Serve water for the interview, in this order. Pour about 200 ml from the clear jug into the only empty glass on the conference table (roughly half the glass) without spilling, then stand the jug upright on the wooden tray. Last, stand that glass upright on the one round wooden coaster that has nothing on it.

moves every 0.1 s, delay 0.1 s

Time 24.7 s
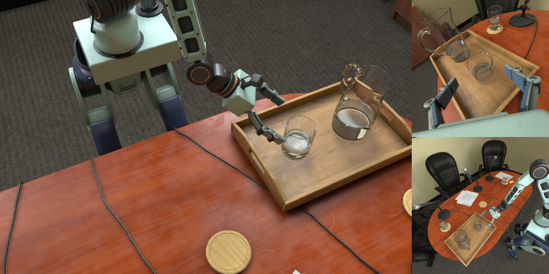C553 R550703419577564492489500401124e472576443

hold
R500501500
hold
hold
R503502500
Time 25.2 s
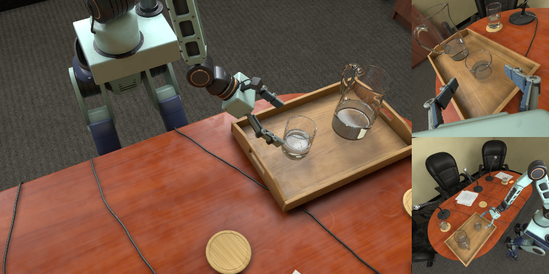C553 R550706419576564492489500401124e473577442

R506505499500500500497
R511510498
R515514498500500500495
R519517497
R521519497500500500496
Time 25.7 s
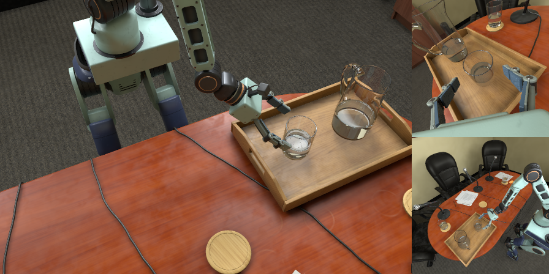C553 R555710418576564492489500401118e478581440

R521518497
R519516498499500500496
R514512498
R510509499
R507506498
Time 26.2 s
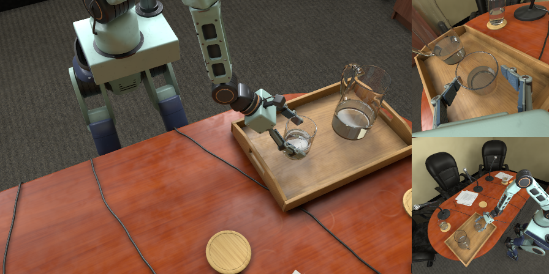C553 R566719417576564491489500401109e487590437

R504503499
R502501500
hold
hold
R500500500501500500460
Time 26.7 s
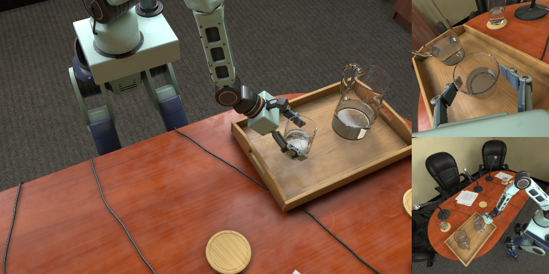C553 R567721417576564491489500401109e489592437

R500500500501500500460
R500500500500500500460
R500500500499500500460
R500500500500500500460
R500500500500500500490
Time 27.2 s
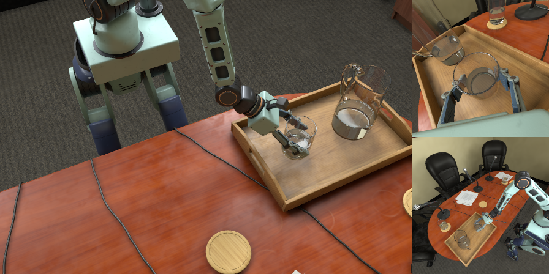C553 R567721417576564491489500401081e489592437

R500500500500500500490
R500500500500500500490
hold
hold
hold
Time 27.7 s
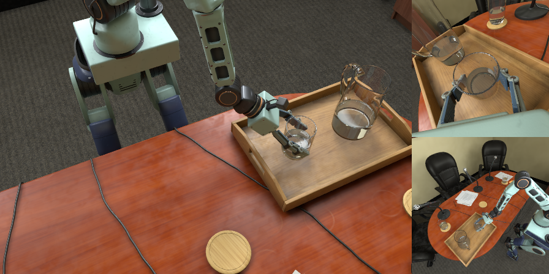C553 R567721417576564492489500401080e489592437

hold
R500497500
R499493500
R499485498
R498479496500501500500
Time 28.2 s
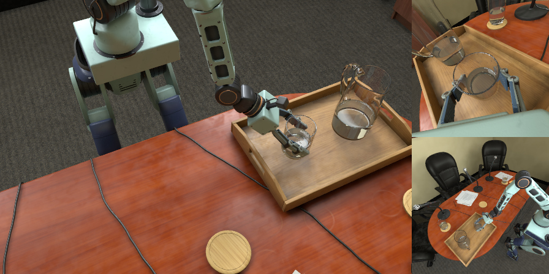C553 R567719417576565492489500401080e488591437

R495474492500502500500
R492471488500502499500
R487471482500503499500
R483473476500505500500
R480477470500506500500
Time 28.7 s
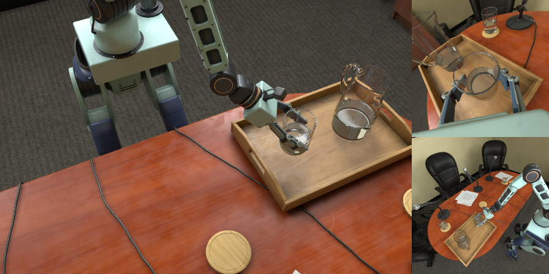C553 R562705410576564488484500401080e479582440

R477483466500506500500
R474489462500507499500
R473493461499508500500
R473496460499508500500
R473498459500508500500
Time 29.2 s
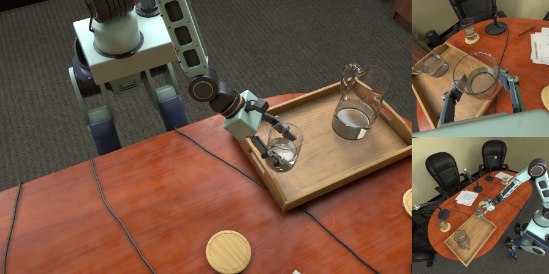C553 R551699392574564480473500404080e468577438

R472501459500508500500
R472502459500508500500
R473503461500508500500
R472506460500508500500
R473507461499508500500
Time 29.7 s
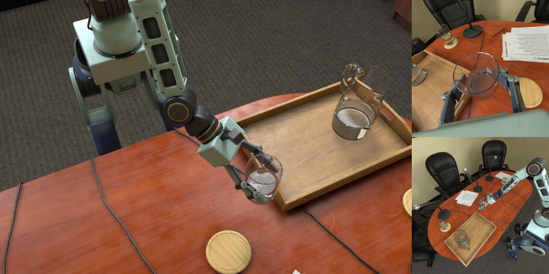C553 R534700367570564468458501409080e462580431

R473509462499508500500
R474511463500508501500
R476513466500507500500
R480515472500506500500
R483518476499505500500
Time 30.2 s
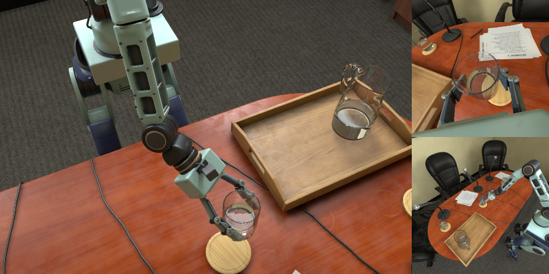C553 R522706349565564459447500415080e459586421

R489519484499503500500
R493518490500502500500
R496516495
R498513499
R499508501
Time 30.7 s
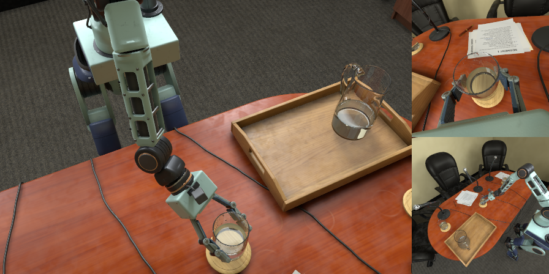C553 R516718340563564456442500418080e460595414

R499504500
hold
hold
hold
hold
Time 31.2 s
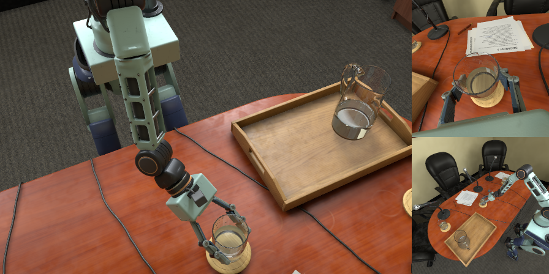C553 R516720340563564456442500418080e461597412

hold
R500500501
R500502501
R500504500
R500505500
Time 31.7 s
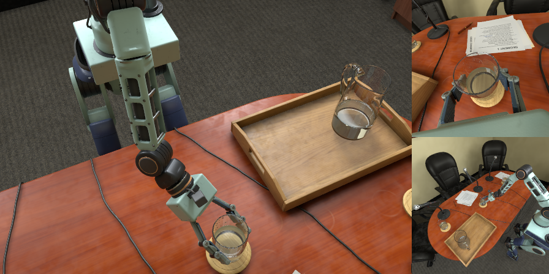C553 R516721340563564456442500419080e461598412

R500504501
R499505501
R500499501
hold
hold
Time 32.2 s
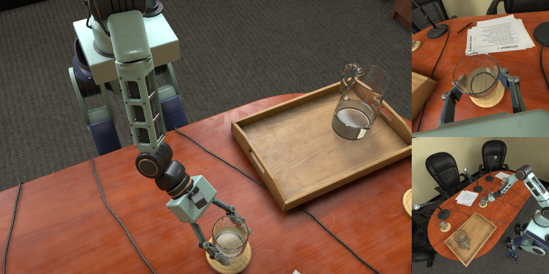C553 R516722340563564456442500419080e461599411

hold
hold
hold
R500500500500500500533
hold
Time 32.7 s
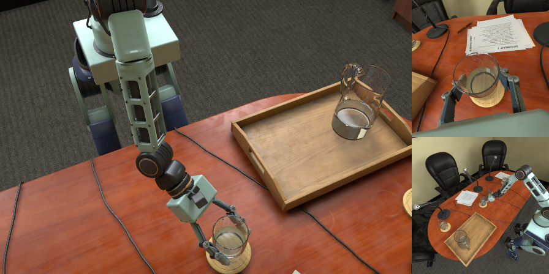C553 R516722340563564456442500418080e461599411

hold
hold
hold
hold
R499499501
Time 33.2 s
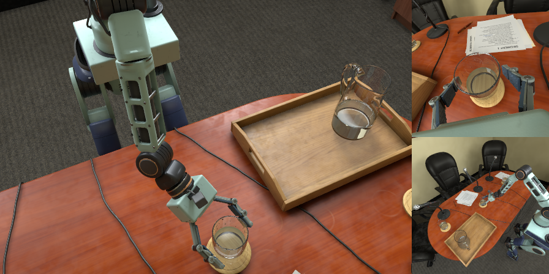C553 R516721340563564456442500418113e461599411

R497497502
R494495504500500500505
R492491505
R488486508500500500508
R484481512
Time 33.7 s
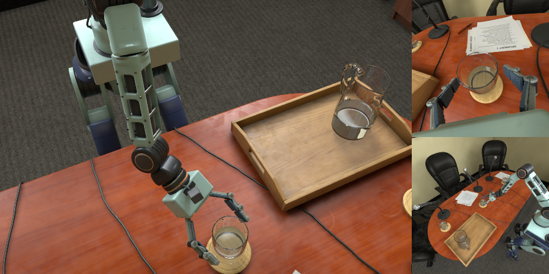C553 R513718342563564456442500418120e460596413

R482476514
R481470514
R481467514
R482465513
R485468511
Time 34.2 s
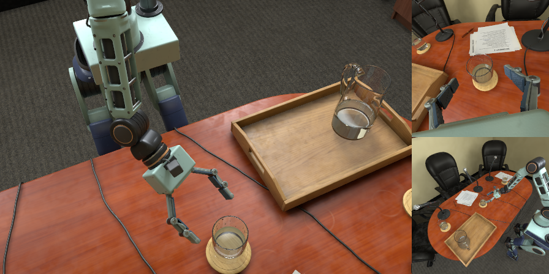C553 R503703350563564455442500419122e452583423

R489473508
R493480505
R496486503
R498492501
R499497500
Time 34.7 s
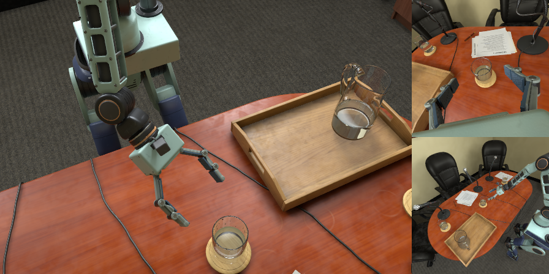C553 R498691353563564455442500419122e447574433

hold
hold
hold
hold
hold
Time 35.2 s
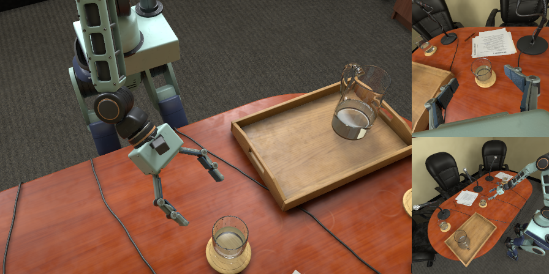C553 R498690353563564456442500419122e447573434

hold
hold
hold
hold
hold
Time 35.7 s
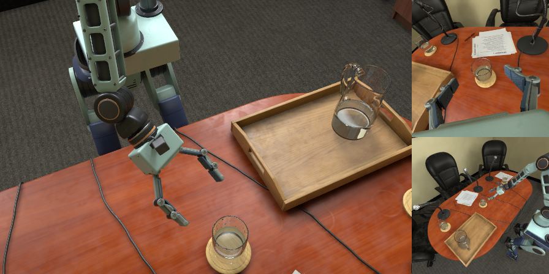C553 R498691353563564456442500419122e447573434

hold
hold
hold
hold
hold
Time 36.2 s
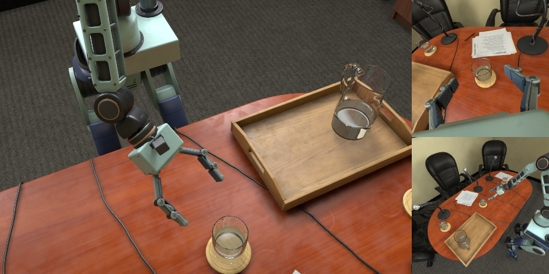C553 R498691353563564456442500419122e447573434

done
